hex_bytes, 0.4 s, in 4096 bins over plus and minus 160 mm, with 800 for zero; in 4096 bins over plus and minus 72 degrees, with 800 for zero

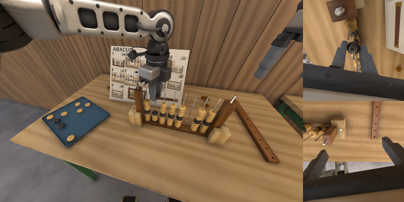R 337 115 239, 0 100 0, 100 0 -2, 110. L 16 232 300, 0 100 0, 63 0 77, 26. Base. Head 1 41. Camera 400, 0 66 76, 100 0 0

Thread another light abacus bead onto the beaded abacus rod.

8008008008008008000008017FF7E7800800800ABD800800800800800
